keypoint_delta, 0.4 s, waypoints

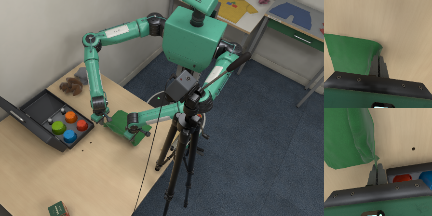R -234 1347 824, -1 100 1, -57 0 -82, 2. L -38 1332 713, -4 100 2, -57 0 -82, 2. Base. Camera 1418, 9 81 58, 99 -11 0

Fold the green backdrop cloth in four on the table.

R522501534487500478492497485 L526500537490497485484501478 B500500500
